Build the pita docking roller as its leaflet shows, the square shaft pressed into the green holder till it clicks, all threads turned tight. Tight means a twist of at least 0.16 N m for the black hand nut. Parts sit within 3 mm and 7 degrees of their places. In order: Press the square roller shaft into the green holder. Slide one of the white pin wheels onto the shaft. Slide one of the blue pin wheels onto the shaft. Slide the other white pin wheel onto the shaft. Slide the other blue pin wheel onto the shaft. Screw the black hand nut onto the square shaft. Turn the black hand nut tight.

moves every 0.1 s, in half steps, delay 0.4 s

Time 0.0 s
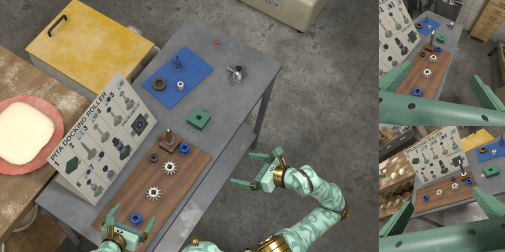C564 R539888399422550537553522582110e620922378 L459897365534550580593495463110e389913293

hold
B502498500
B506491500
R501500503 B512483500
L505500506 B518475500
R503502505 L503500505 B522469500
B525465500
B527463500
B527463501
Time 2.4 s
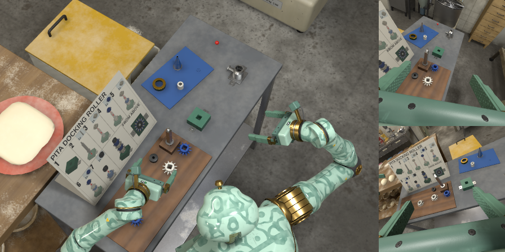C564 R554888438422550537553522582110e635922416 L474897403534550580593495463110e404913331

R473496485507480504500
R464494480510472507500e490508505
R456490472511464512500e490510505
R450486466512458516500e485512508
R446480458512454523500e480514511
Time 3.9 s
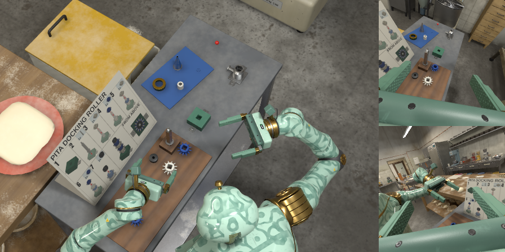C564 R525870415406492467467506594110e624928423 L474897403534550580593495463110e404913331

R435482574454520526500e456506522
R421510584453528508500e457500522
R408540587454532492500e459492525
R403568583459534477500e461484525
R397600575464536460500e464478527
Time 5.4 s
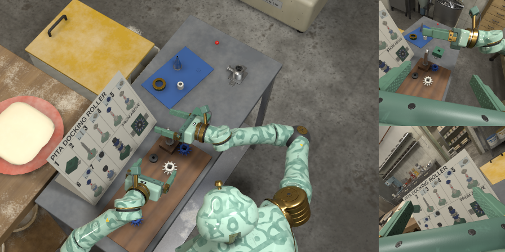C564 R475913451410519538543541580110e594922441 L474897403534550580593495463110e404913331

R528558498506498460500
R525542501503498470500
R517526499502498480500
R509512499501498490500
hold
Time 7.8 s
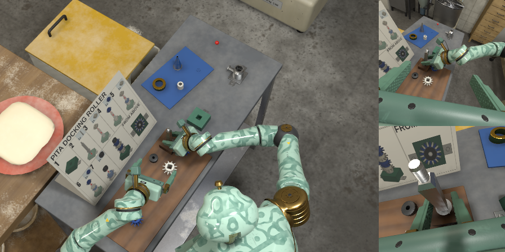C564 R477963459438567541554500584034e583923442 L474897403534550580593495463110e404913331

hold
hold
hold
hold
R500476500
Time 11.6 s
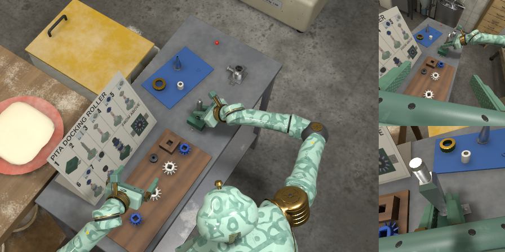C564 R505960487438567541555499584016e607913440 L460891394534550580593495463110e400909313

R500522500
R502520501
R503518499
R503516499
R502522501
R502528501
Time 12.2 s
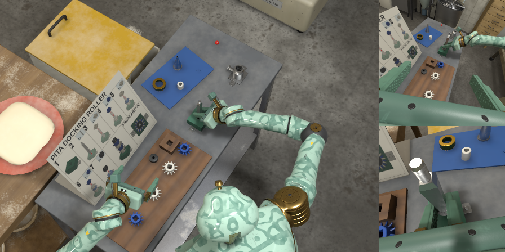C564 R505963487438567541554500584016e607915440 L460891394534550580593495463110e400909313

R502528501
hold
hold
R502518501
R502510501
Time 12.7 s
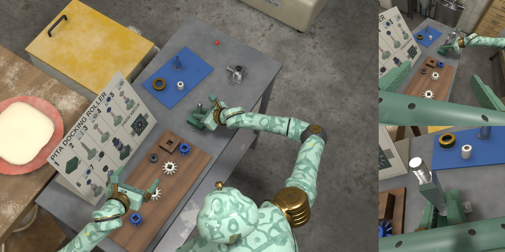C564 R505965487437565542554499584016e607916439 L460891394534550580593495463110e400909313

R502500501
R502492501
R502490501
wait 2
R501496498500500500500
hold
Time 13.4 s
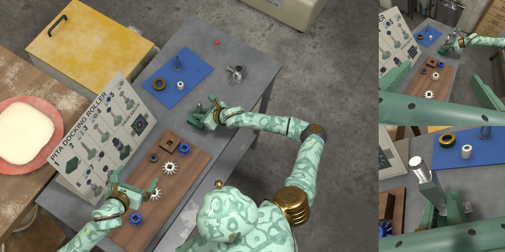C564 R505965487437566541554499584016e607916440 L460891394534550580593495463110e400909313

hold
hold
R501498498
hold
hold
hold
R501498498500500500530
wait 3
R505500497
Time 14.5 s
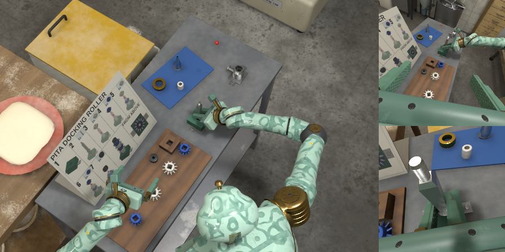C564 R505965487437566541554499584016e607916440 L460891394534550580593495463110e400909313

R520492489498502499500
R536486473498502499504
R539482443
R528484419501498498509
R494490406499496497500
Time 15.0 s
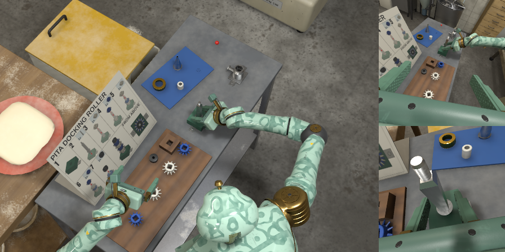C564 R507964486438566541555500584046e609915439 L460891394534550580593495463110e400909313

R462498400498496499508
R446500399498496499500
R441498400499498497508
R441496400499498497500
R443498401499496497508
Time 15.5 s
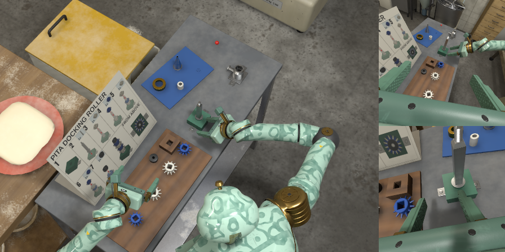C564 R510961468437567540554500584066e616913436 L460891394534550580593495463110e400909313

R444498403
R448498411500498500504
R459498429500498500500
R472498449
R487498475
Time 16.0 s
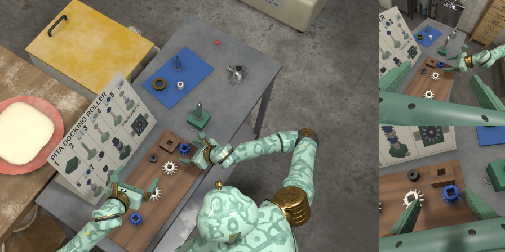C564 R493960439437568538552499586082e597925439 L460891394534550580593495463110e400909313

hold
hold
hold
hold
R490514505500498500495
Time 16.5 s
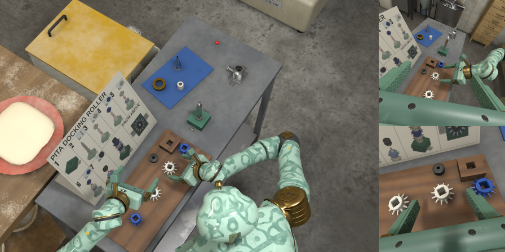C564 R487960428437568538551500586086e586930439 L460891394534550580593495463110e400909313

R479528512500498500486
R470542516
R465550518500498500496
R472546514
R482534509
R492518504
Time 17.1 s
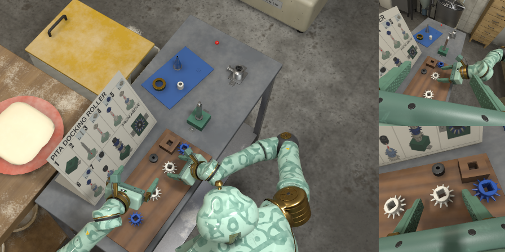C564 R484964430437568537550499586072e585931438 L460891394534550580593495463110e400909313

hold
hold
R501500498500500500475
hold
hold
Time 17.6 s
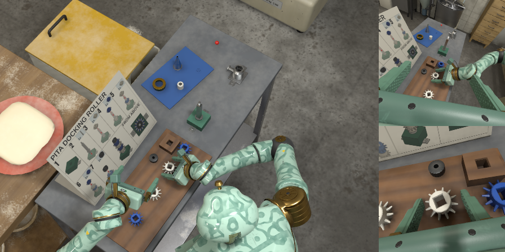C564 R478973433437568537550499587068e582935437 L460891394534550580593495463110e400909313

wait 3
R503480503500502500500
R507458511500506500500
R517438533500508500500
R528428553500510500500
R537428568500512500500
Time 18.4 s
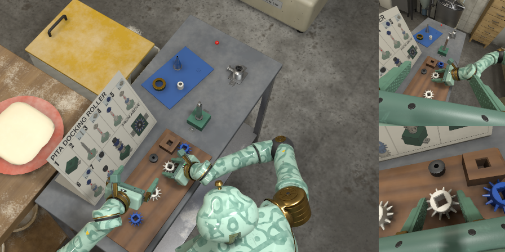C564 R478973433437568537550499587055e582934437 L460891394534550580593495463110e400909313

R541430576500514500500
R543430578500514500500
R543432578500514500500
R543432578500514500500
R543434578500514500500
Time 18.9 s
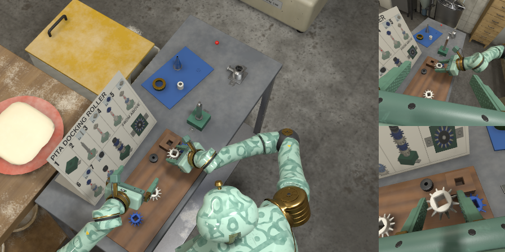C564 R485956445440568542557500582055e589923442 L460891394534550580593495463110e400909313

R545440579500512500500
R545452579500512500500
R541470576500512500500
R537486568502512501500
R533498556502510501500
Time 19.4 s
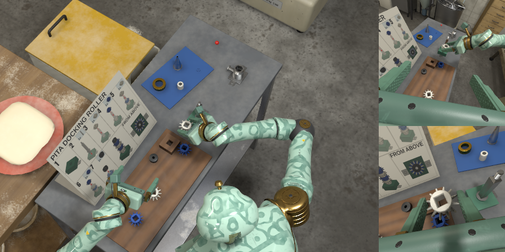C564 R495940464445568549566500575055e597913444 L460891394534550580593495463110e400909313

R524502543500506500500
R513502525
hold
hold
R501498498
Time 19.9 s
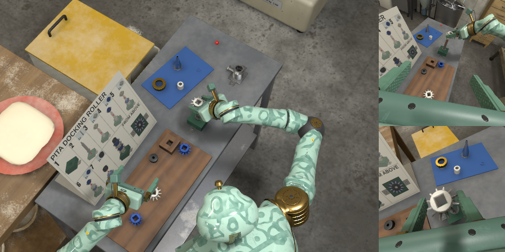C564 R507934484451568554574500567055e604908443 L460891394534550580593495463110e400909313

R501502498
R498514499
R494528500
R496532501
R498530499
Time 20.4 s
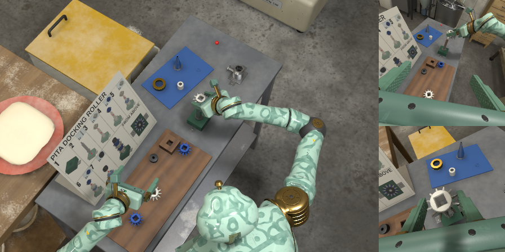C564 R508934486451568554574500567055e605908442 L460891394534550580593495463110e400909313

R500526500
R502526501
R501538498
R503552499
R502564501
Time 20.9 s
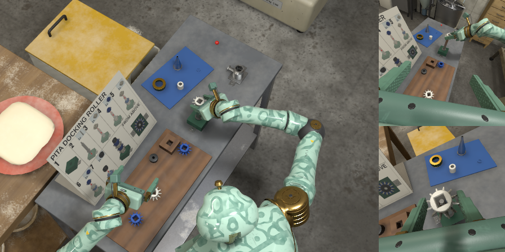C564 R507942487451568554574500567055e604911442 L460891394534550580593495463110e400909313

R502568501
R503566499
R502558501
R502542501
R502526501
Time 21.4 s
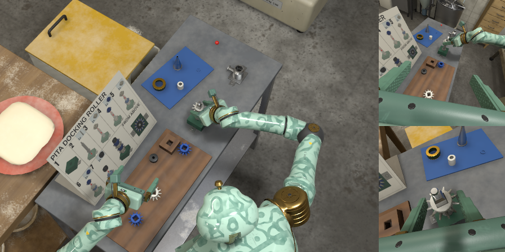C564 R507954487451568554574500567055e604916441 L460891394534550580593495463110e400909313

R502514501
hold
hold
R500500500500500500500
hold
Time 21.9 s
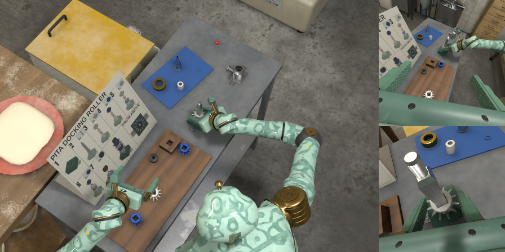C564 R507966487451568554574500567055e604921439 L460891394534550580593495463110e400909313

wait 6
R500500500500500500523
hold
hold
hold
R504496495
R513496485501500498500
R522494469
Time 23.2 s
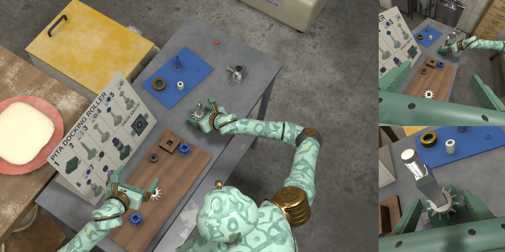C564 R507966487450568554574500567078e604922439 L460891394534550580593495463110e400909313

R518488441500492500500
R507484418500482500504
R486484403500474500500
R470486401500470500503
R464486401500470500500
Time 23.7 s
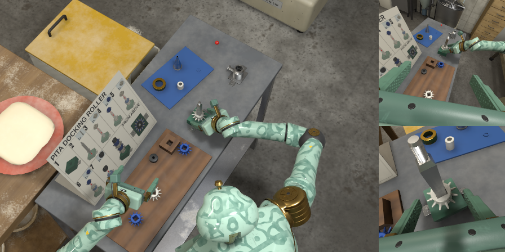C564 R509965482451568554574500568078e606921438 L460891394534550580593495463110e400909313

R466486408500472500500
R475488427500478500500
R482494450500484500500
R491498474
hold
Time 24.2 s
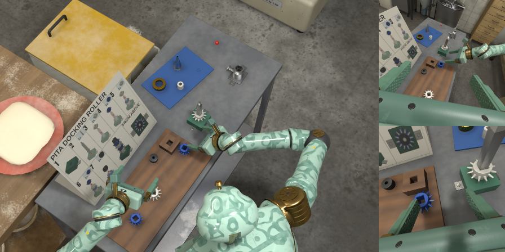C564 R504961457439568541555499583085e610920436 L460891394534550580593495463110e400909313

hold
R497500501498498499496
R490512505
R480528511500500500487
R468542515 L500500500
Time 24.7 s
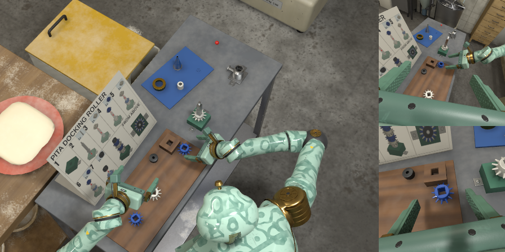C564 R501960448436568535548499588085e608921437 L460891394534550580593495463110e400909313

R463550518500500500483
R472546514
R483536507
R492518504
hold
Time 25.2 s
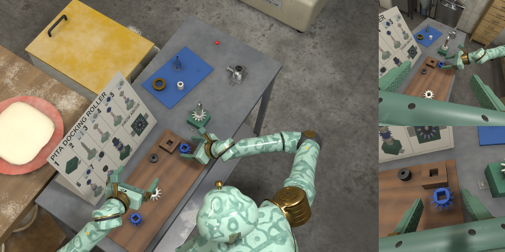C564 R494968451436568534547500588068e602926437 L460891394534550580593495463110e400909313

hold
R501500498502500501475
hold
hold
hold
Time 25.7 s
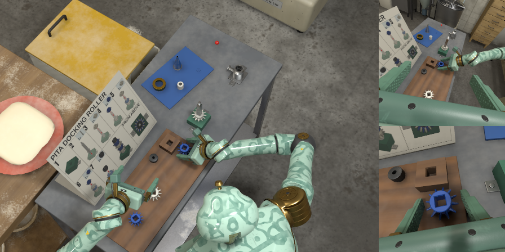C564 R492973452436568534547500588068e600928437 L460891394534550580593495463110e400909313

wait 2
R503480503
R504460508500502500500
R509438519500504500500
R513420531
R520412542500504500500
